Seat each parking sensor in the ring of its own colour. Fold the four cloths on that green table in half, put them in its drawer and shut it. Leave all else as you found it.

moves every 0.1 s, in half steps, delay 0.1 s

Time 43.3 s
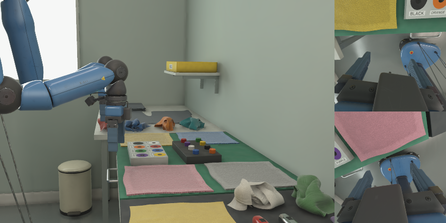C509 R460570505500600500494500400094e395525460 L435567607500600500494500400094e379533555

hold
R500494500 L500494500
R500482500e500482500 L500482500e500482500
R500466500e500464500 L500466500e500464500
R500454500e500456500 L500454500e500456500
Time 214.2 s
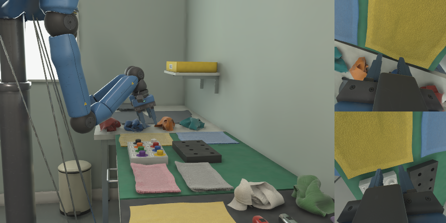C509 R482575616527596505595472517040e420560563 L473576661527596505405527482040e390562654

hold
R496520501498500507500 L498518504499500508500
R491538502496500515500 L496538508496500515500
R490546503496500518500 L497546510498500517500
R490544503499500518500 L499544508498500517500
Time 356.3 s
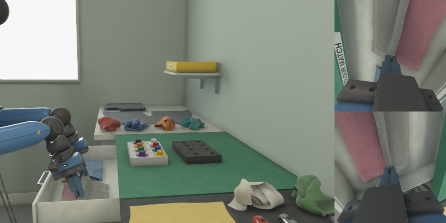C509 R431610500534594506592466517004e361551435 L423610547533594506407534483005e325549550

R474514495 L474512495
R468510494500500503500 L469510496500500503500
R466508495499500506500 L466508495499500506500
R479504496499500506500 L476504495
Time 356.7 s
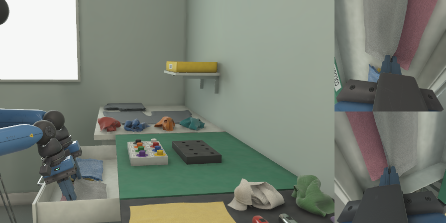C509 R425613499533594506593467517004e359551432 L417612546532595506407532483005e320548552

R493502498 L492502499500500503500
hold
R500500500
hold
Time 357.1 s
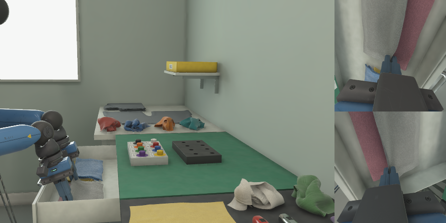C509 R423613498531595506593469517004e358550430 L415613545530595505406531483005e319547552

hold
R492500499 L492500499
R486502498 L486502498
R490502497 L489502498
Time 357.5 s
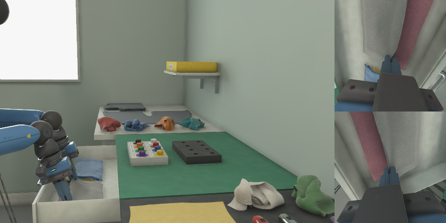C509 R422613498531595506593469517004e358550430 L414613545530595505406531483005e318547552

R496502498
hold
hold
R500500500500500500522 L500500500500500500521
hold
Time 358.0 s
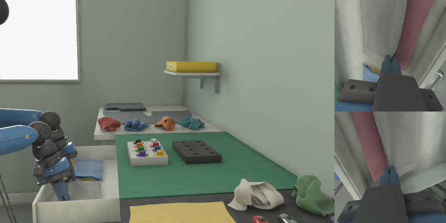C509 R421614498531595506593469517004e358550429 L413613545530595505406531483005e317547553

hold
hold
hold
hold
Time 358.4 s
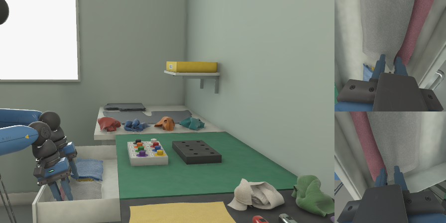C509 R421614498531595506593468517026e358550429 L413613545530595505406531483026e317547553

R500498500 L500498500
R496490498500500503500 L497490500500500503500
R492480499498500507500 L492482499499500506500
R492476499499500508500 L490478497498500507500
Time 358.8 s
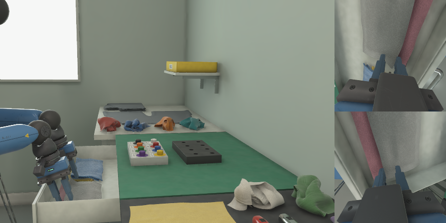C509 R420612498529595506594470517026e358550429 L413612545529596505406529483026e317547552

R492476499499500506503 L492476499498500507503
R496470498499500506500 L497468500499500506500
R503462500499500506504 L503460500501500504504
R506458501499500506500 L504458499499500506500
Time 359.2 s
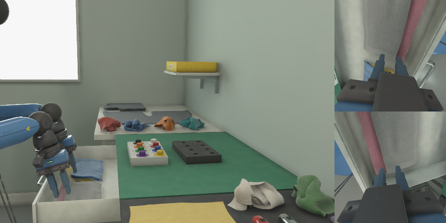C509 R419606498525597505595475518026e358550430 L411605544525597504405525483030e317547552

R506456501499500506503 L506458501499500506500
R507446502498500507500 L507448502499500508500
R507438502497500510500 L507438502498500511500
R508432501498500511500 L508432501498500511500
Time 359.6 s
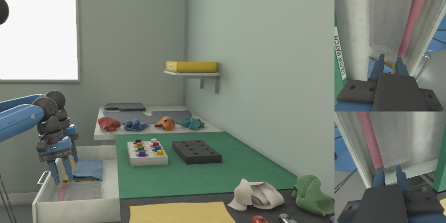C509 R421595498520598504596479518030e359551433 L412595545520598503404520483030e321548551

R507438500498500511500 L508436501498500511500
R504462502498500507500 L506460501
R501488502
hold
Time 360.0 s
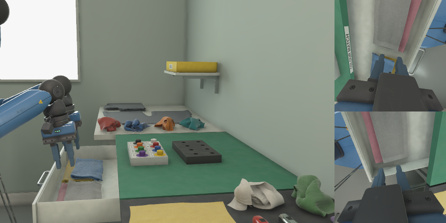C509 R422584498514599503597486518030e364551439 L414584545514599502403514482030e330550550

hold
L470500507500500503497
L444500515499500506500
L433500517498500507500
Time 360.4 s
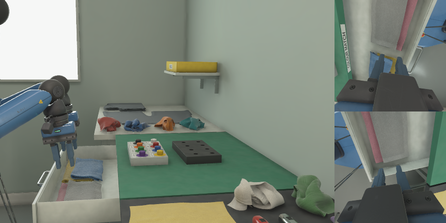C509 R422585498514599503597486518030e364552439 L410584546512599502402513482030e328550550

L432502516499500508500
L432510516499500508500
L433518517499500508500
L435522516499500508500
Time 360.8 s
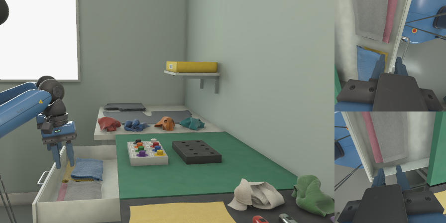C509 R422585498514599503597486518030e364552439 L395586550507600501402507482027e315546548

L438524517499500508500
L454530512500500507500
L473536508
L482540506500500503500
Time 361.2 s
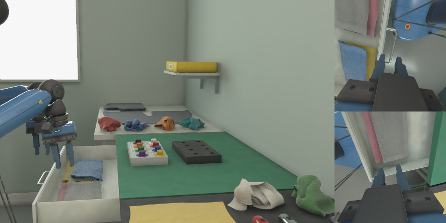C509 R422585498514599503597486518030e364552439 L383592553501600500402501482027e304541544

L482542506
L490544503
L497544502
L500546500
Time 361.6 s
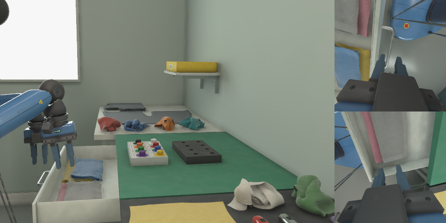C509 R422585498514599503597486518030e364552439 L380601553500600500402500482027e301539541

L500546500
L500546500
L500548500
L500548500
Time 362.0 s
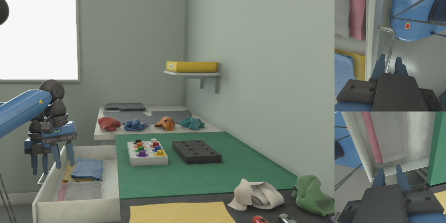C509 R422585498514599503597486518030e364552439 L380612554500600500402500482027e302540541

L502542499
L502524499
L500508500
hold
